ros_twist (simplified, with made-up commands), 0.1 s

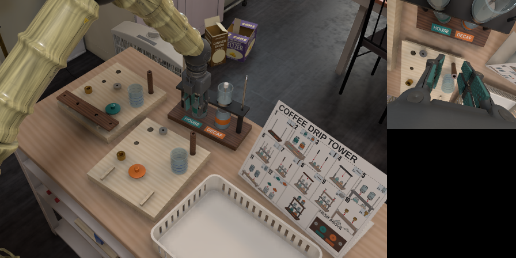R 744 -506 1080, 1 -1 -100, -23 -97 0, 40. Base. Camera -210 -840 2089, 63 22 -75, 35 -94 2

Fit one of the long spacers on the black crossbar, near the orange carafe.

twist: {linear: {x: -0.145, y: -0.036, z: -0.101}, angular: {x: 0.03, y: 0.04, z: -0.02}}
gripper: {position: 0.040}
cmd_vel: {linear: {x: 0.000, y: 0.000}, angular: {z: 0.00}}
